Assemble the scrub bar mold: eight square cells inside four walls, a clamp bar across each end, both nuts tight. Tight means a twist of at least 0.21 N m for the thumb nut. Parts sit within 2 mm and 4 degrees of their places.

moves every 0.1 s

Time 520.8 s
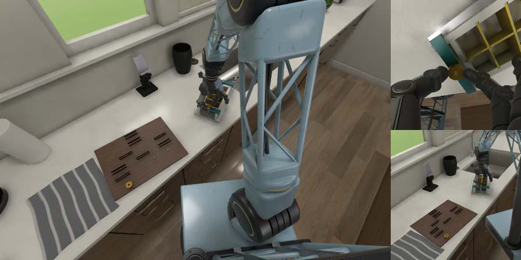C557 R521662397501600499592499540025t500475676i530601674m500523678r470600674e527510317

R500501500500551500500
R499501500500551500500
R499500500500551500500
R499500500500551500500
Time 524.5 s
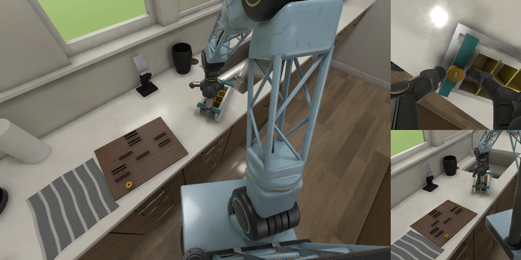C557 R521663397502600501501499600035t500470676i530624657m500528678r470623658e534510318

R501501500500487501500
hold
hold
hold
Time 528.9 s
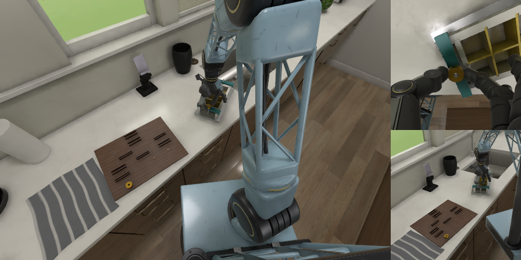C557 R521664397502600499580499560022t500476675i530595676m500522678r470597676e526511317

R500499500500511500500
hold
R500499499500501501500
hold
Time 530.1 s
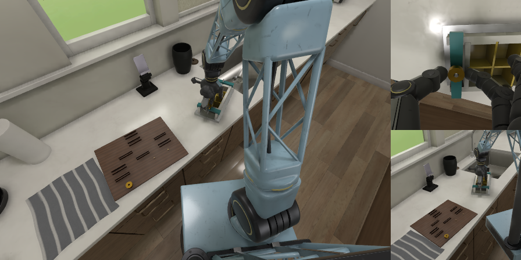C557 R521663397501600500542499591028t500474675i530595676m500525678r470597676e529510317

R501499500500450500500t500496500
R500499500500453500500m500503500
R500500500500469500500t500499500i500505497r500505497
Rt500499501i500516492r500516491
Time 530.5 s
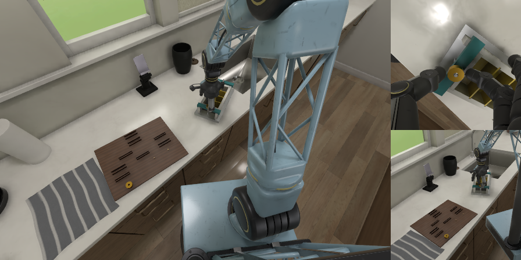C557 R521663397501600501489499599034t500471675i530597675m500527678r470599675e535510318

Ri500517491r500516490
Ri500520487r500516490
Ri500515489
Rt500503500i500513490m500497500r500513489
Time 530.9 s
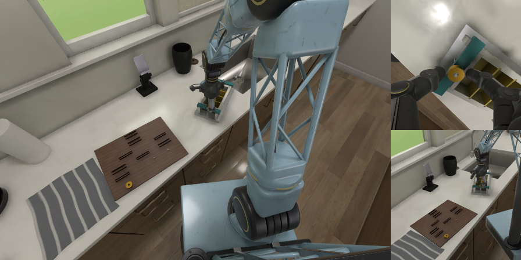C557 R521663397501600501490499599034t500470676i530619661m500528678r470615666e535510318

Rt500506500m500494500
Rt500510500m500491500
R500500500500501500500t500504499i500500499m500495499r500505495
Rt500511496i500496503m500482493r500502499
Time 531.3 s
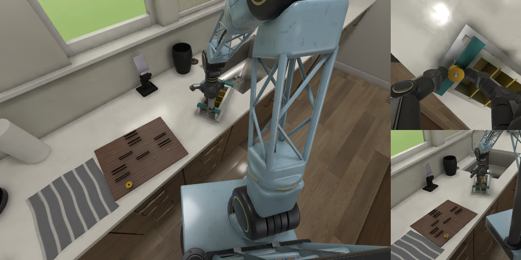C557 R521663397501600501491499600026t500475676i530623658m500523678r470620661e535510318

R500500500500501500500t500521491i500493506m500467484r500498502
R500500500500502500500t500527487i500492506m500460478r500495504
R500499500500504500500i500492506m500461479r500492506
Rt500528488i500492506m500459479r500492506
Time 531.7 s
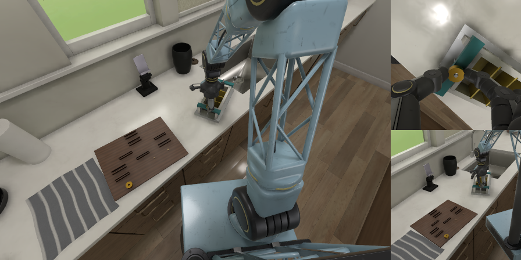C557 R521663397501600501494499600022t500476675i530615665m500522677r470615666e535510318

R500499500500502500500t500527488i500492505r500492506
Ri500492505r500492505
Ri500492505r500494504
Ri500492505r500498501
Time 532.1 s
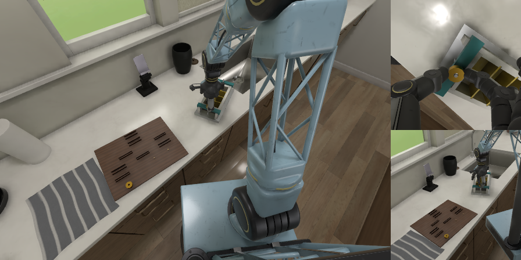C557 R521664397501600501495499600022t500476675i530606671m500522677r470606671e535510318

Ri500492505r500497502
Ri500491504
R500498500
hold
Ri500498501
hold
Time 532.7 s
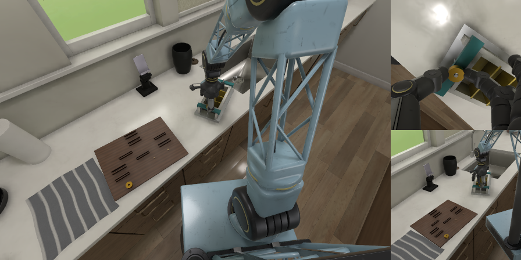C557 R521663397501600501494499600022t500476675i530595676m500522677r470603673e535510318

hold
R500498500500505500500
R500498500500508500500
R500498500500507500500
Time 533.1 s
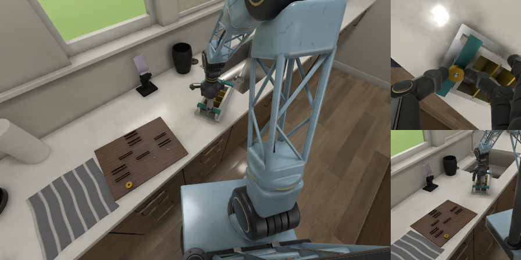C557 R521663397501600501501499600022t500476675i530594676m500522677r470603673e534510318

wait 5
R500497500
hold
hold
R500498500499504500500
R500498500499508500500
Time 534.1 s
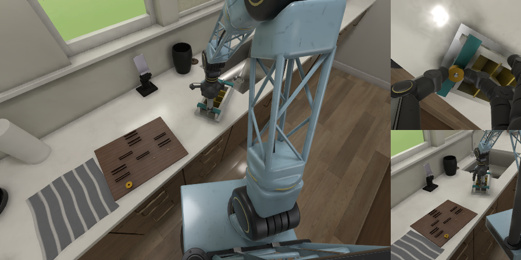C557 R521663397501600501503499600022t500476675i530594676m500522677r470603673e534510318

hold
hold
R500498500500501500500
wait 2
R500498500500503500500
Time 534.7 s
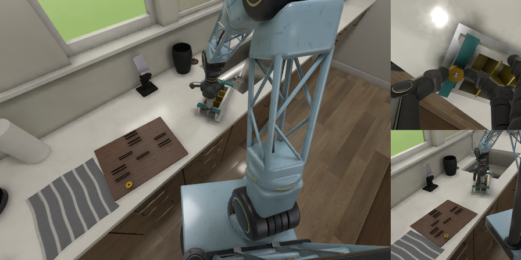C557 R521663397501600501508499600022t500476675i530594676m500522677r470603673e533510318

R500497500500505500500
hold
hold
Rt500521491m500468485r500501499
Rt500507498m500488497r500501500
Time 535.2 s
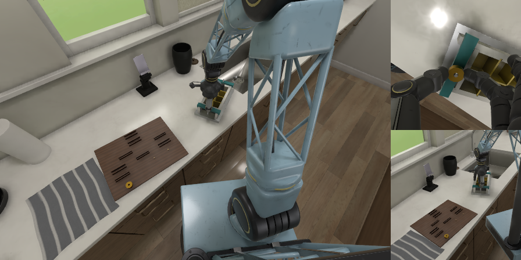C557 R521663397501600501512499599022t500476675i530594676m500522677r470603673e533510318

Rt500499500m500500501r500501500
Rm500501500
Rt500500499r500499501
Rt500500499m500500499
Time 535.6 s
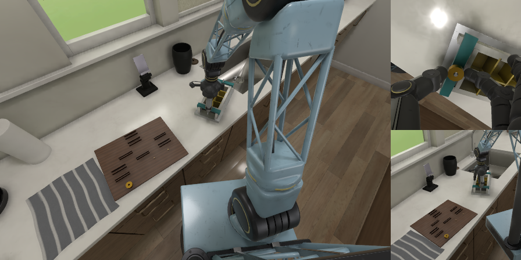C557 R521663397501600501512499599027t500474675i530594676m500524678r470603673e533510318

Rt500498499m500502499
Rt500497500m500503499
Rt500497500m500503499
Ri500507497m500502500r500505497
Ri500516491m500502501r500508495
Rt500499501i500517491r500515489
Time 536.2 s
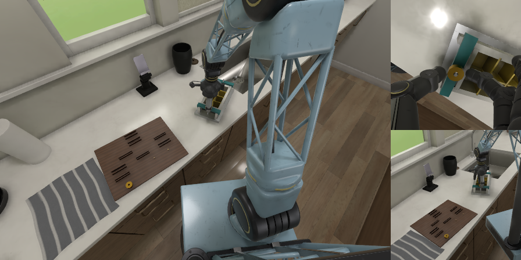C557 R521663397501600501513499599034t500470675i530604672m500528678r470609670e533510318

Rt500499501i500516490r500511492
Ri500514490
Rt500499500i500512490r500505496
R500502500i500509493r500505496
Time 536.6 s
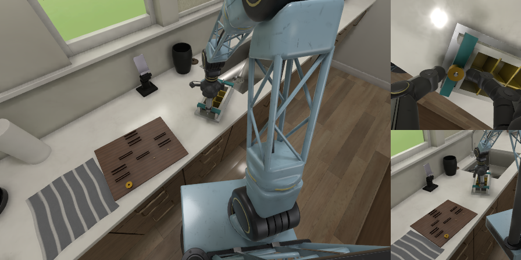C557 R521663397501600501513499599036t500469676i530621660m500528678r470618663e533510318

Rr500505496
Ri500503498r500505496
Rr500505496
hold
hold
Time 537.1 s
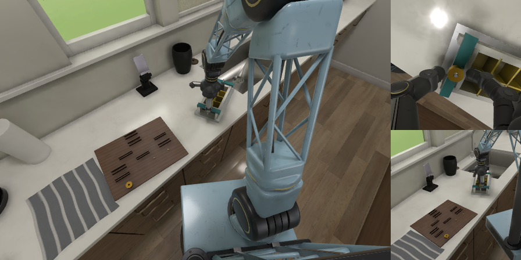C557 R521663397501600501513499599036t500469676i530625657m500528678r470623659e533510318

R500495500t500499500m500501500r500502498
R501490499
R501483499r500503497
R500479499m500501500
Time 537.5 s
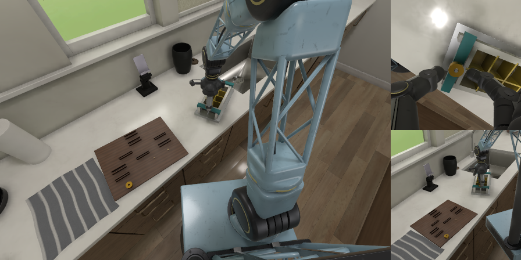C557 R521658397501600501513499599038t500468676i530625657m500529678r470622659e534509315

R497479498
R493483493
R483490482
R472496469
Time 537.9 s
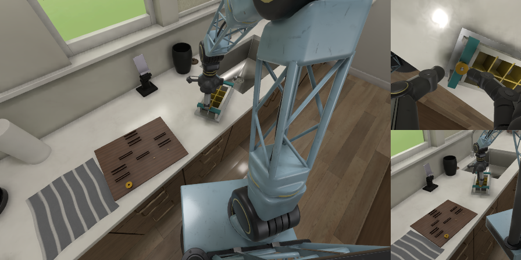C557 R517653392501600501513499599038t500468676i530625657m500530678r470622659e534506309

R462499458
R456500451
R453500448499501500500
R452500447
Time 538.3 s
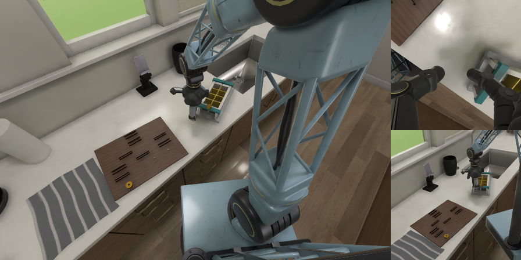C557 R499653373502600501514499599038t500468676i530625657m500530678r470622659e531502298

R452500448
R453500448500500501500
R453500447
R453500447
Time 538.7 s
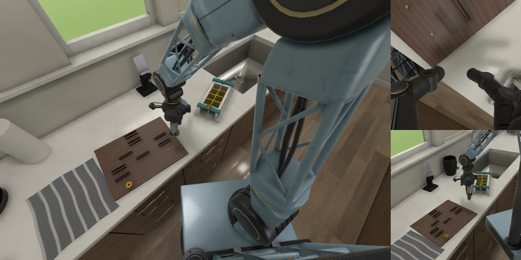C557 R479653352501600501514498599038t500468676i530625657m500530678r470622659e529500289

R452500448499501501500
R452500448
R452499447
R453500447
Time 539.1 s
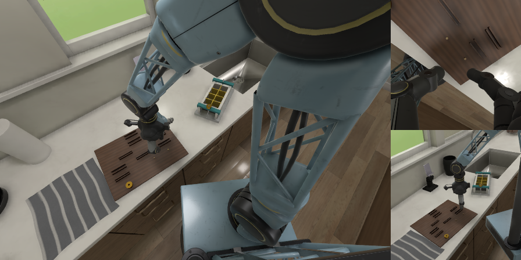C557 R459653331501600501515498599038t500468676i530625657m500530678r470622659e525500284

R453503447
R453508448
R452520448498501501500
R453532449
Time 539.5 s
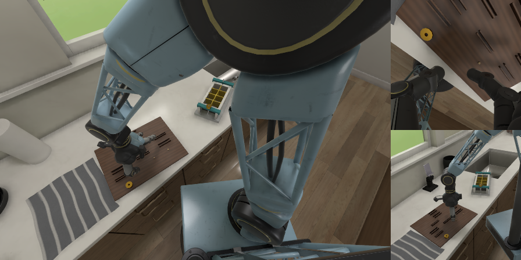C557 R440658310501600501516499599038t500468676i530625657m500530678r470622659e515502283

R458542454
R465542462
R478532475
R488520487
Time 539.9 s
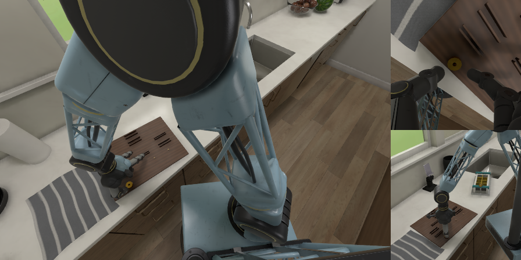C557 R428673296501600500516500599038t500468676i530625657m500530678r470622659e496510285

R496508496
hold
hold
hold
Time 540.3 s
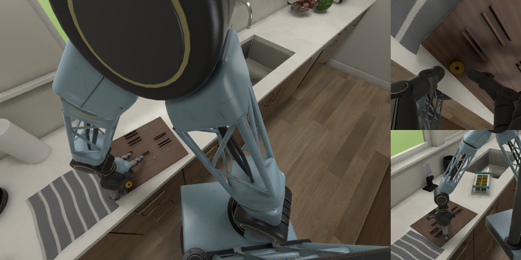C557 R427674296500600500516500599038t500468676i530625657m500530678r470622659e493511285

hold
R500501501
R501502501
R501504502
R501505501
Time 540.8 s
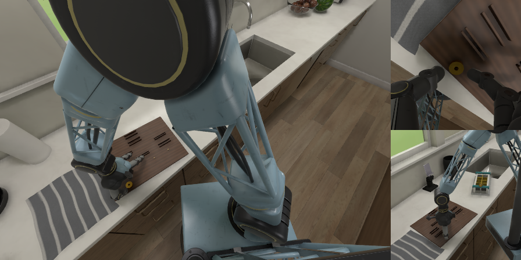C557 R427675296500600500516500599038t500468676i530625657m500530678r470622659e493511286

R500506501
R500506500
R500506500
R500506500
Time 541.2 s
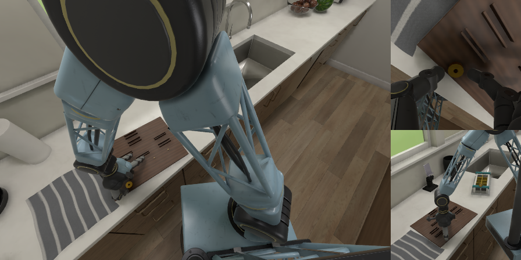C557 R427677296500600500515500599038t500468676i530625657m500530678r470622659e491512287

R500506500
R500506500
R501505500
R501505500
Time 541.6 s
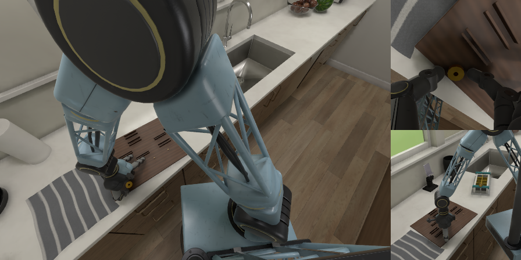C557 R427680296500600500515500599038t500468676i530625657m500530678r470622659e489513287

R500500500
hold
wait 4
R501500500t500501500m500498500r500502498
Rt500505500m500495500
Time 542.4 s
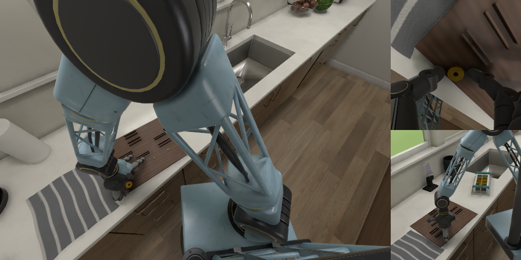C557 R427680296500600500515500599038t500468676i530625657m500530678r470622659e489513287

Rt500508500m500492500
Rt500511500m500489500r500503497
Rt500503500i500499501m500495499r500503497
R500500500t500506498i500496504m500490496r500499500
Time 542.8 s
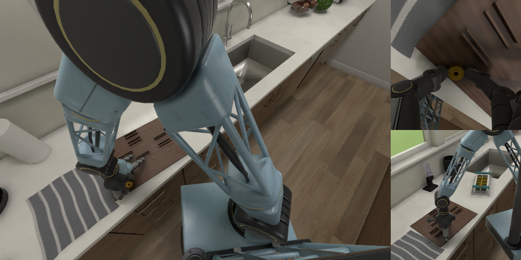C557 R427679296500600500515500599026t500474676i530625657m500524679r470621660e489513287

R500500500t500509496i500492507m500483493r500496503
Ri500491508r500493505
Rt500512496i500492507m500483494r500494504
Ri500491507r500497502
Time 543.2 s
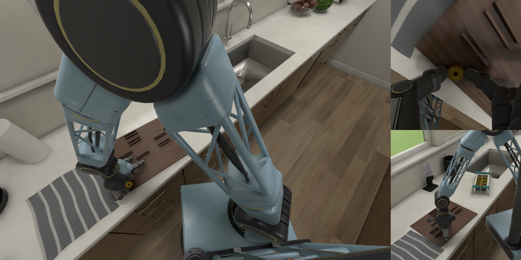C557 R427679296500600500515500599025t500475675i530616664m500523677r470609669e489513287

Ri500493505r500499500
Ri500495504
hold
hold
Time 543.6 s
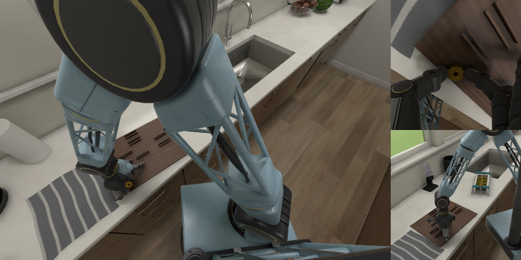C557 R427679296500600500515500599025t500475675i530608670m500523677r470603674e489513287

R500495500
R501489501i500499501r500505497
R505474506500496500500
R512458515500490500500
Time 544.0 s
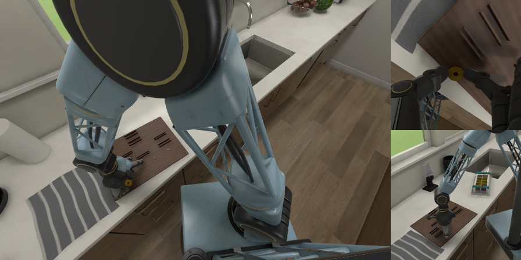C557 R428673298500600500512500599025t500475675i530607671m500523677r470605672e494511286

R520450526500483500500
R528455536500478500500
R531464541500474500500
R533477544500472499500
